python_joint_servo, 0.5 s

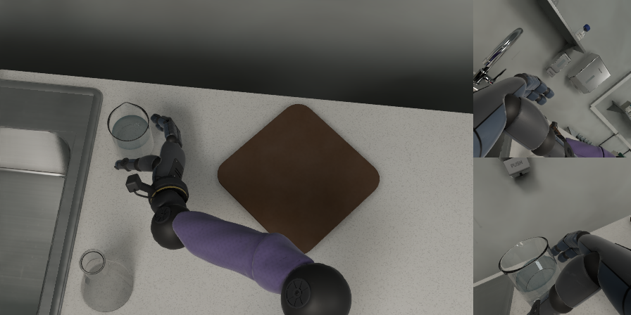R joints -46 135 35 100 -159 43 4, 713 -331 49, 75 45 -49, 51 -86 -1, 83, tips 17 -11 104, 26 92 107, 7 92 107. L joints 71 13 -12 110 78 -71 83, 511 44 314, -30 -95 -1, -95 30 0, 83, tips 17 11 104, 26 -92 107, 7 -92 107. Torso joints 225. Camera 122 -275 1291, 37 -15 -92, -37 -93 0
right.servo_j([-0.804, 2.359, 0.618, 1.745, -2.776, 0.759, 0.076])
right.gripper.move(0.083)
right.move_thumb(0.017, -0.011, 0.104)
right.move_index(0.026, 0.092, 0.107)
right.move_middle(0.007, 0.092, 0.107)
left.servo_j([1.246, 0.221, -0.217, 1.923, 1.355, -1.238, 1.449])
left.gripper.move(0.083)
left.move_thumb(0.017, 0.011, 0.104)
left.move_index(0.026, -0.092, 0.107)
left.move_middle(0.007, -0.092, 0.107)
torso.move(0.225)

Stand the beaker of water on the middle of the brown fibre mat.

right.servo_j([-0.850, 2.400, 0.636, 1.690, -2.780, 0.750, 0.096])
right.gripper.move(0.080)
right.move_thumb(0.017, -0.008, 0.105)
right.move_index(0.026, 0.089, 0.107)
right.move_middle(0.007, 0.089, 0.107)
